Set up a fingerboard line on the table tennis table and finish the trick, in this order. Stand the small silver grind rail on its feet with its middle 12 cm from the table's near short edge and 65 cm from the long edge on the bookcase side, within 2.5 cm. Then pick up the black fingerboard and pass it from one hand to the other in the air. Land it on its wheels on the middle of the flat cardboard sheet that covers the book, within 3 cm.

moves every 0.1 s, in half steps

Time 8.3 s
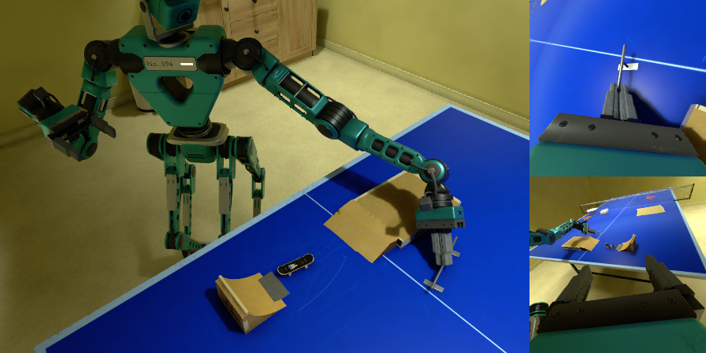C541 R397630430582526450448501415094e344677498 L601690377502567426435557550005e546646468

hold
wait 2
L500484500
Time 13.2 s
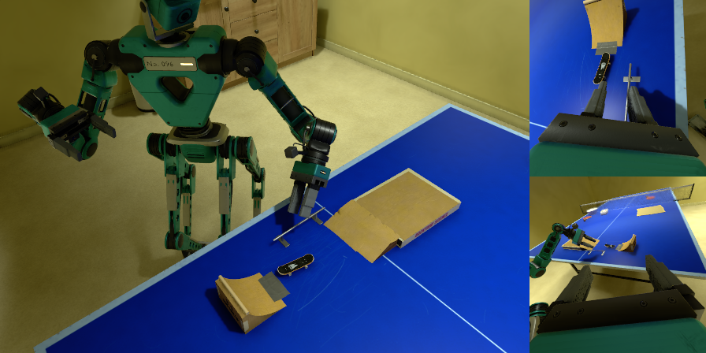C541 R397630430582526449447501415094e343677498 L517677408465569437448541574039e531677505

L500490443516514530504e519476418
L498500444516514528500e510476423
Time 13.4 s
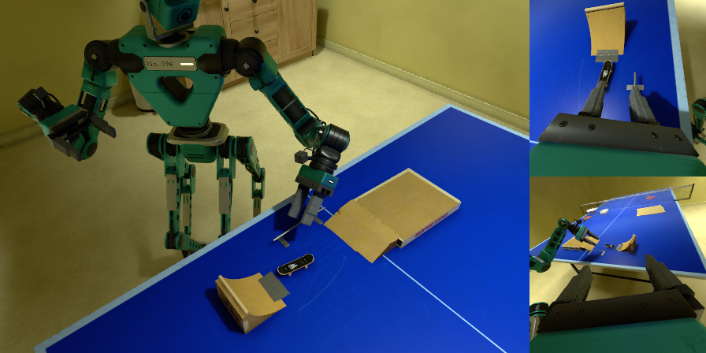C541 R397630430582526449447501415094e344677498 L517675401454568443448530580043e533675496

L498510444516514528503
L501518445516514528500
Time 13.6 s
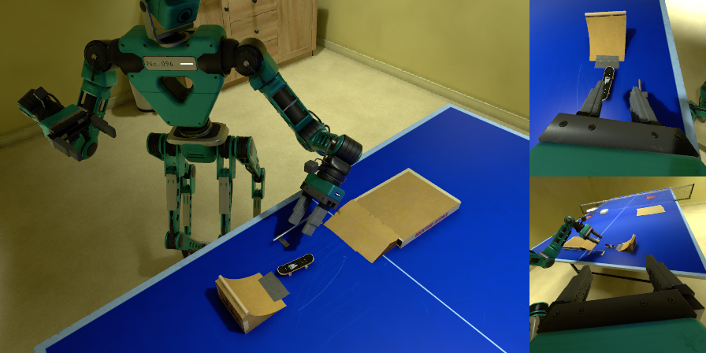C541 R397630430582526449447501415094e344677498 L517676397446567449449523583046e534672487

L501524447515512527500
L500524456511510522500
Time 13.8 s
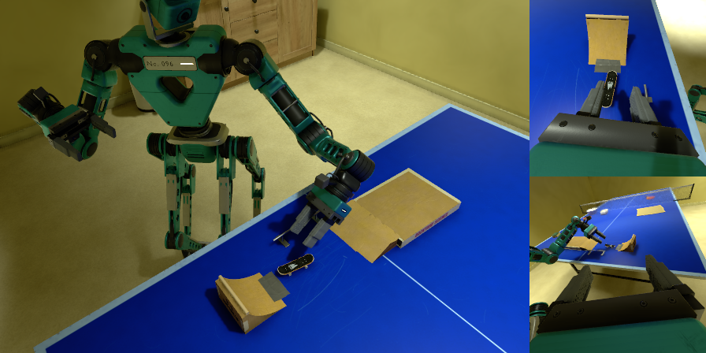C541 R397630430582526449447501415094e344677498 L517678391436563456452512587046e534669479

L499520466509506516500
L501514478506504511500
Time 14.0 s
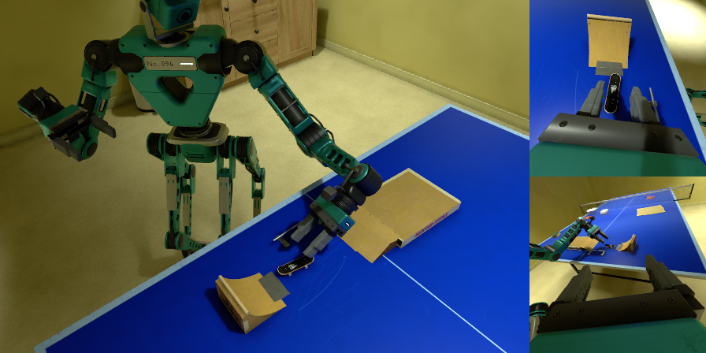C541 R397630430582526449447501415094e344677498 L517681385429559462455503589046e533666474

L501508489504502505500
L501504496
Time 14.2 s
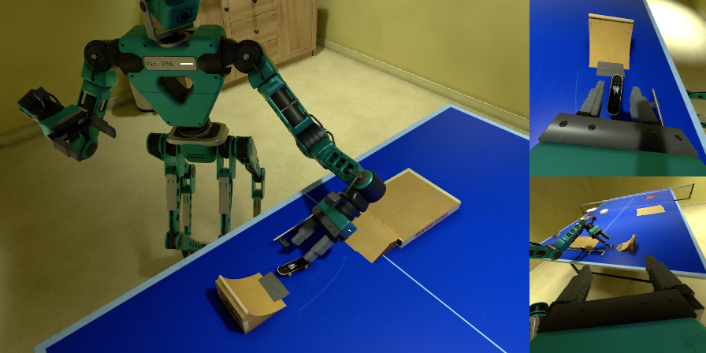C541 R397630430582526449447501415094e344677498 L517682384427558464456501590046e532665472

L501502497501500502500
hold
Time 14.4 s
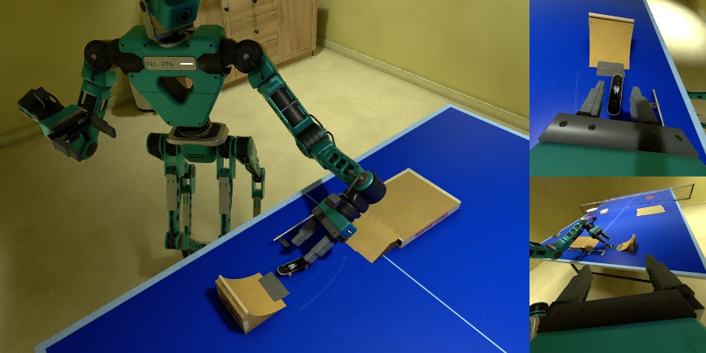C541 R397630430582526449447501415094e344677498 L517682384427557464456500590046e532665471

L499500498
hold
hold
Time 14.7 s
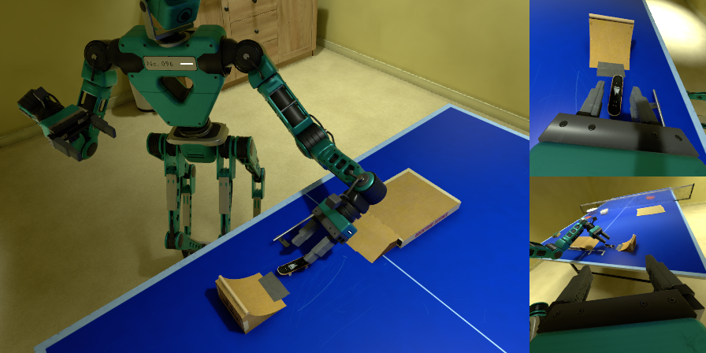C541 R397630430582526450448501415094e344677498 L517682384426557464456500590046e532665471

L493516498
L485530494
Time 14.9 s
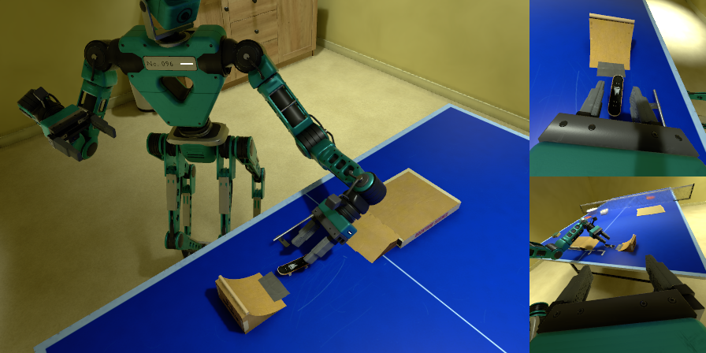C541 R397630430582526450448501415094e344677498 L517683383426557464456500590046e532665471

L482538491
L482538491500502500500e481510494
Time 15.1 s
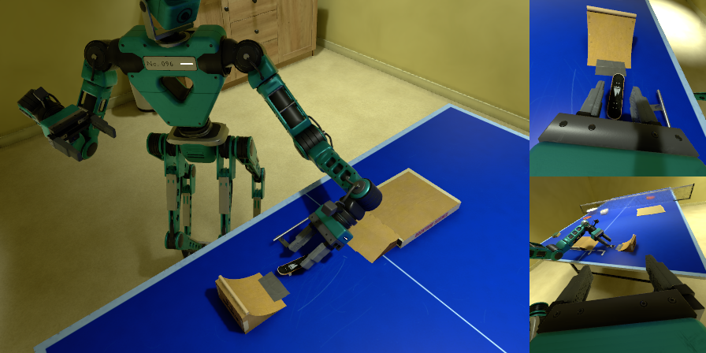C541 R397630430582526450448501415094e344677498 L515687382426557464456500590046e531666471

L485532494
L491522497
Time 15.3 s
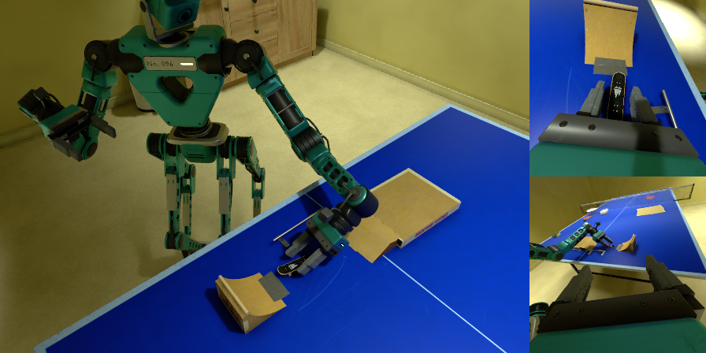C541 R397630430582526450448501415094e344677498 L513690382426557464457500590046e529667470

hold
hold
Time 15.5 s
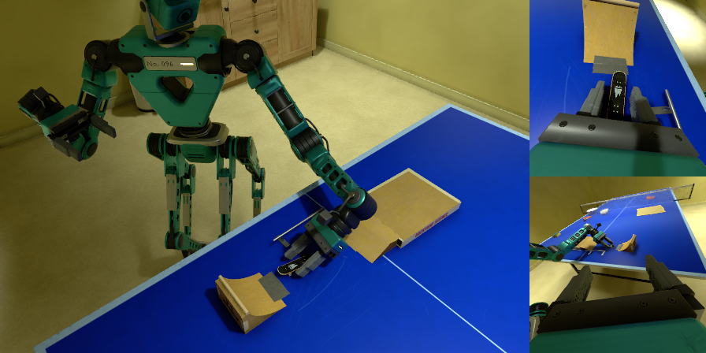C541 R397630430582526450448501415094e344677498 L513692382426557464457500590046e528668470

L500500500500500500477
hold
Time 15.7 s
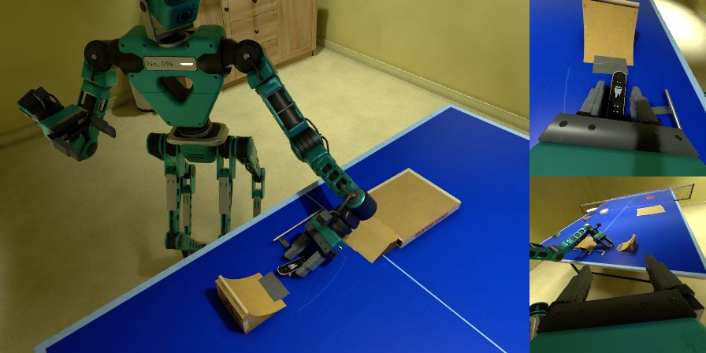C541 R397630430582526450448501415094e344677498 L512692382426557464457500590046e528668470

hold
hold
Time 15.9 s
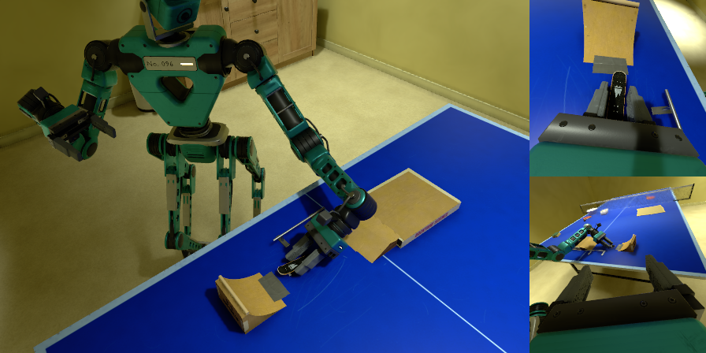C541 R397630430582526450448501415094e344677498 L512692382426557464457500590030e528668470

hold
hold
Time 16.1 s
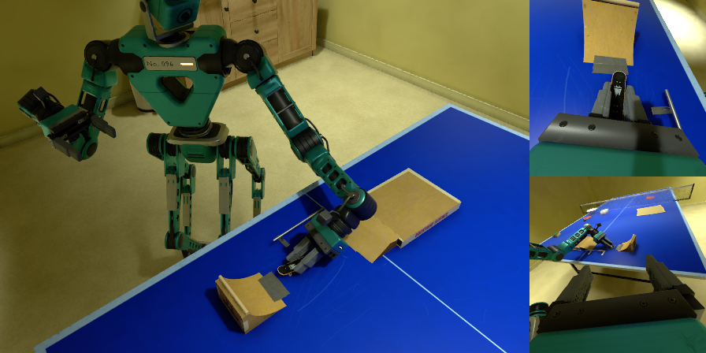C541 R397630430582526450448501415094e344677498 L512692382426557464457500590025e528668470

L500496500
L500478500
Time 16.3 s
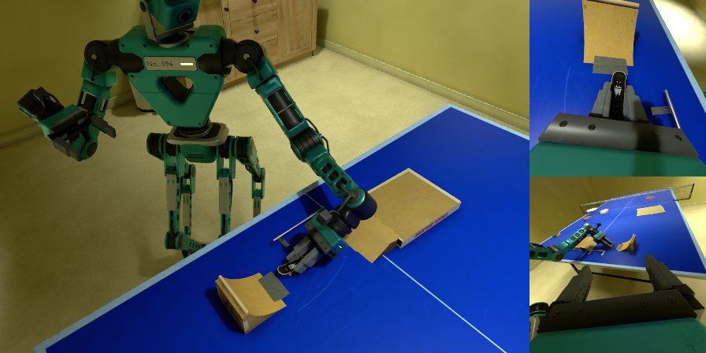C541 R397630430582526450448501415094e344677498 L512691382426557465457500590025e528668470

L500458500
L500454500
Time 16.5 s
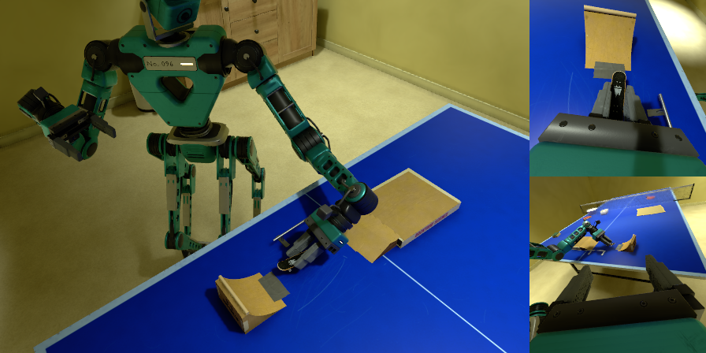C541 R397630430582526450448501415094e344677498 L512687382426557464457500590025e529667470

L500462500
L500478500
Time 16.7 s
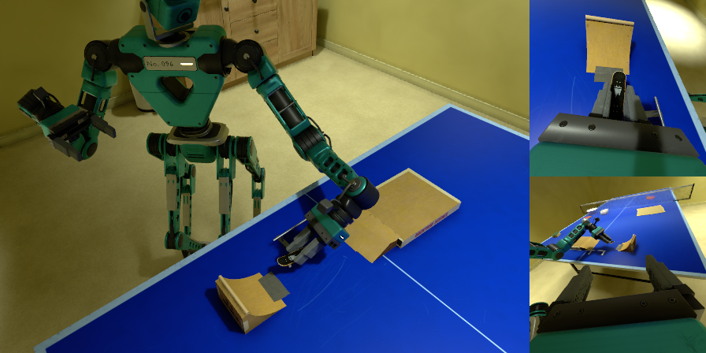C541 R397630430582526450448501415094e344677498 L513683382426557464457500590025e530666470

L500492500
hold
hold
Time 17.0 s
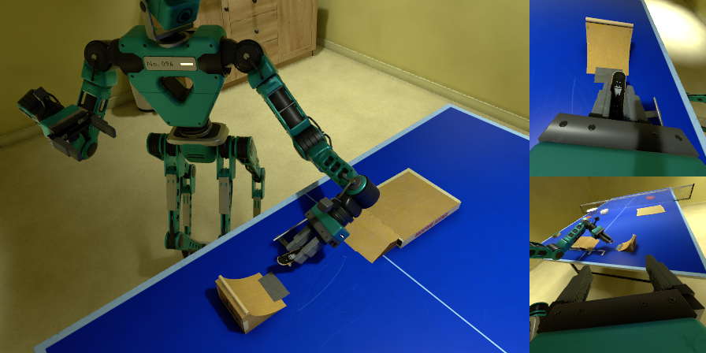C541 R397630430582526450448501415094e344677498 L512682382426557464457500590025e530666470

R515512489501496502495 L475502502500508500500
R534526476502494506487 L449502506500518500500e480504485
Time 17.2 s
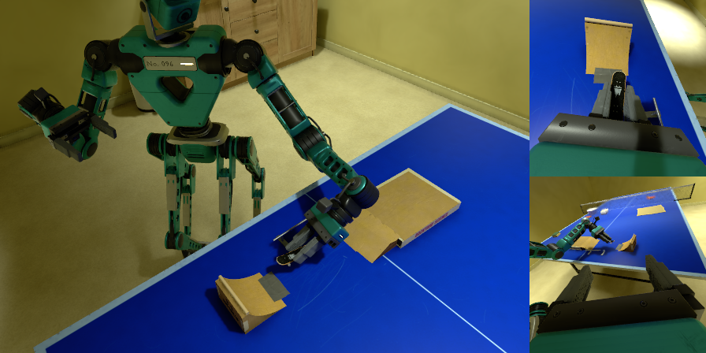C541 R399631429583526450448501414094e344677497 L511682382425557466459500591025e530666469

R549540465503490508500 L423504509500528500500e469504477
R560550459503488509487 L407504512500536500500e465502471
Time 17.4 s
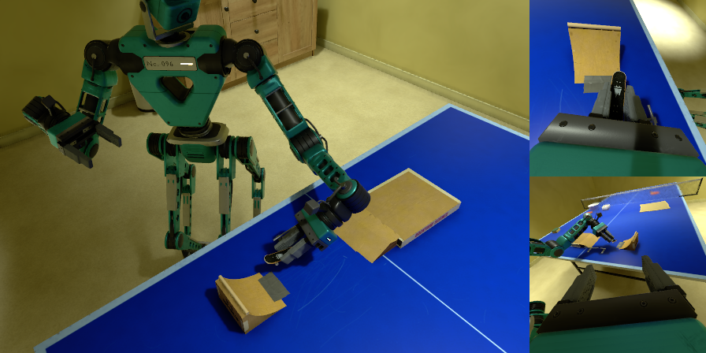C541 R404636425584529454452500413081e346677495 L503683383422557474468500595025e527666467

R565554453504488511500 L399504512500538500500e464500468
R568554452504486511494 L401504514500538500500e461496466
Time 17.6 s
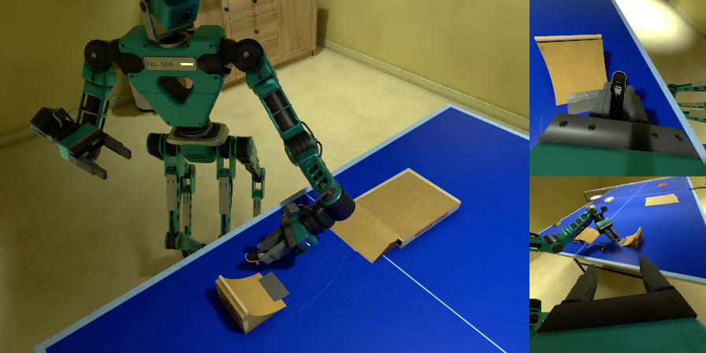C541 R411642420585533458456500410073e350677491 L491683384419557485482500598025e523666463

R568554452504486511500 L401504514500538500500e456492464
R568556452504486511494 L403508513500536500500e453492465
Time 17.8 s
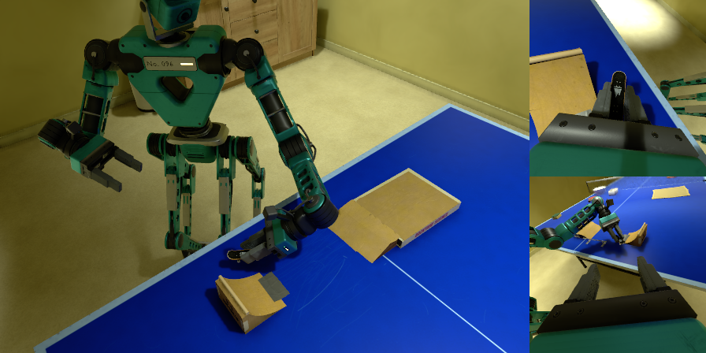C541 R417646416585536463460499408067e354676486 L483683385418557494493500600025e518665459

R567556453504486511500 L422522511500530500500
R567556453504488511495 L442534509500522500500
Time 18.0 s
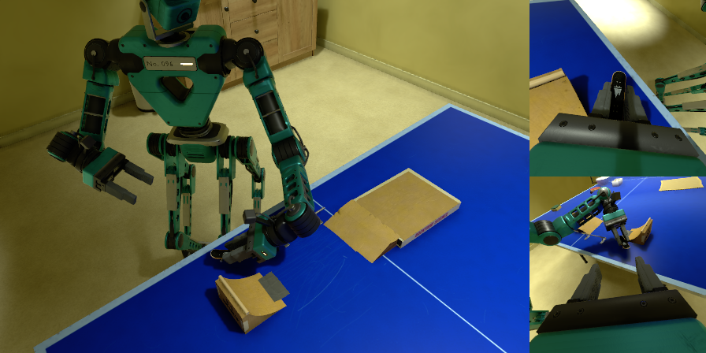C541 R425652411585541468465499406061e358675482 L473685387418557505506500600025e513665456

R568554452504488511500 L470536504500512500500
R568554450504486511496 L490530501
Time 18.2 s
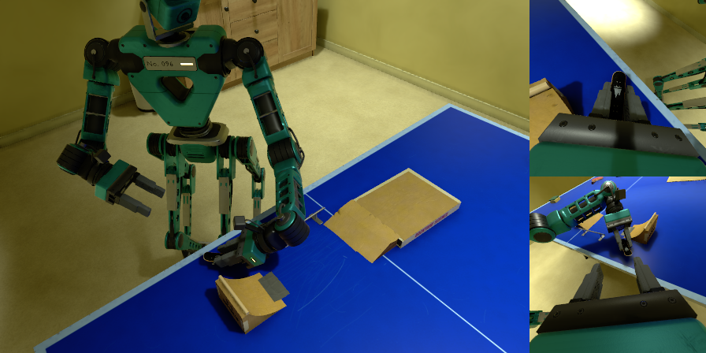C541 R432658406585545473470499405056e362673477 L467689387419557511514500599025e511664454

R566554451502486512500e554472455 L502520499
R561550455502488512500 L503510501500500500523
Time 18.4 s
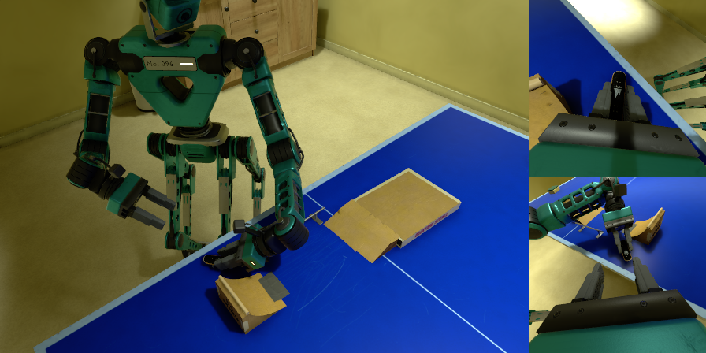C541 R439664400584549478475499403052e368669472 L467692387419557512514500599025e510665455

R539532472 L500502500
R513510489501498502500
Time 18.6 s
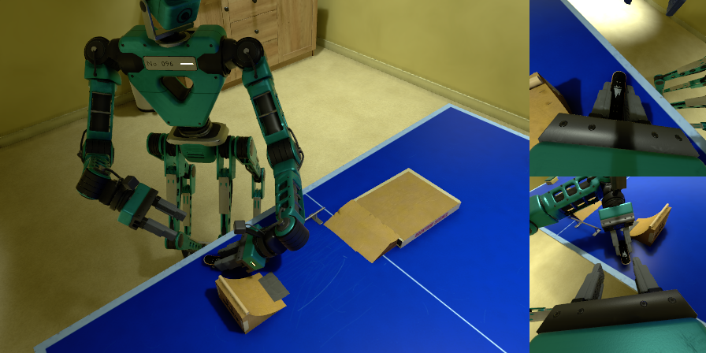C541 R446670396583553482480499402052e372667468 L467692387419557512514500599027e510665455

hold
hold
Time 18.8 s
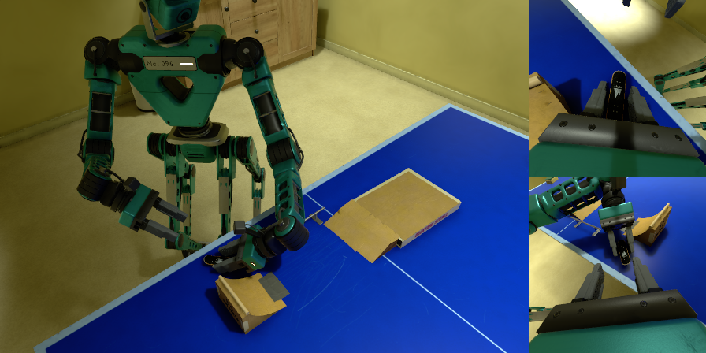C541 R446670395583553483480499402052e372666468 L467692387419557512514500599045e510665455

hold
hold
hold
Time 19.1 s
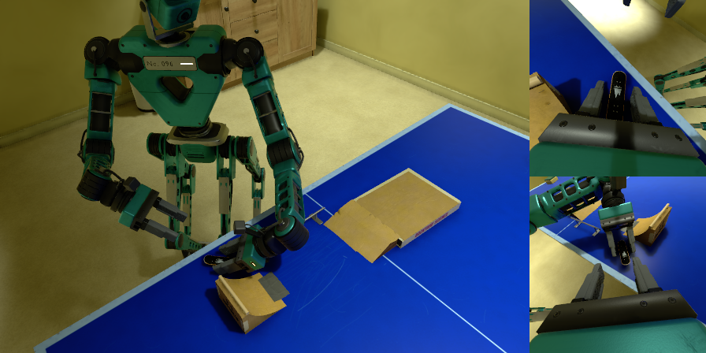C541 R446670395583553482480499402052e372667468 L467692387419557512514500599048e510665455

R513514494501498502497 L508480499
R528528484501496504496 L518458498
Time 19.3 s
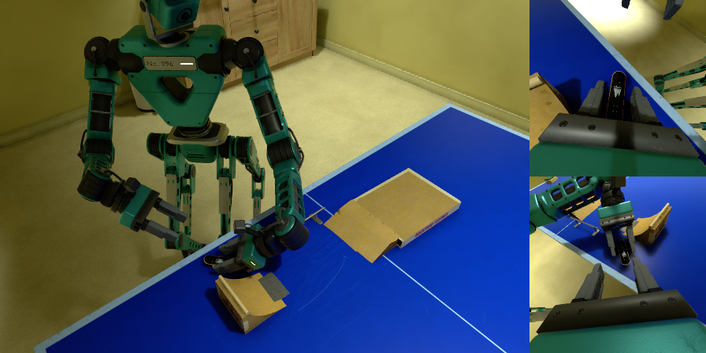C541 R447671395583553483481499402052e373666468 L468691387419557512514500599048e511664454

R543538477501494504500 L525436494e528478491
R547542476502494506500 L525422494e542464486
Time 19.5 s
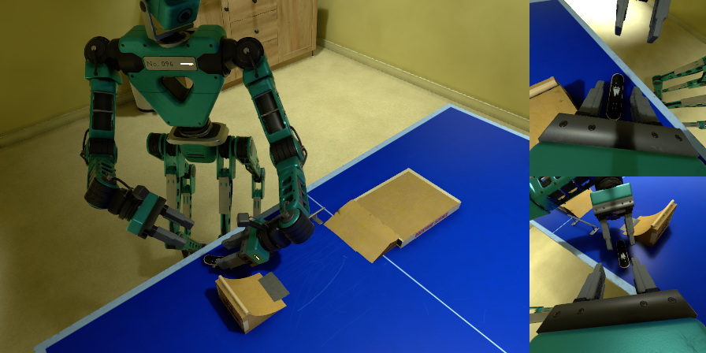C541 R452675393583554485483500401048e377664465 L470684387419558511514500599048e514662453

R539536479502496506500 L525416494e539458485
R528526484501496504500 L521422493e533458485
